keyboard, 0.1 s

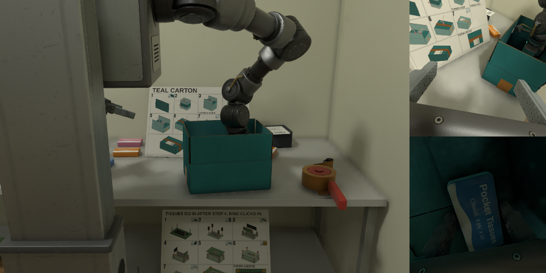R 135 488 1146, 19 98 2, 97 -19 13, 63. L -268 273 1168, 77 41 48, 53 0 -85, 110. Base. Camera 517, 0 30 96, 100 1 0

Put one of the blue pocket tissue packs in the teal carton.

-
